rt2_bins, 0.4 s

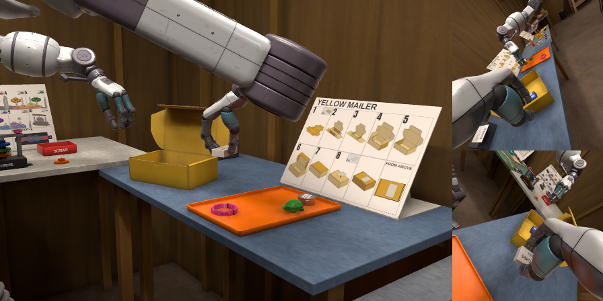R 616 -221 134, 16 0 -99, -4 100 -1, 36, tips 21 28 153, 30 84 155, 6 85 154. L 619 195 174, 11 -17 -98, -1 98 -17, 20, tips 21 -38 153, 30 -78 154, 6 -78 154. Base. Camera -427 -907 362, 83 53 -19, 54 -84 0

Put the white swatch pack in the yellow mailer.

0 138 194 127 127 128 121 211 129 131 126 127 126 127 128 127 128 128 128 128 128 128 128 212 128 128 128 128 128 128 128 128 128 128 128 128
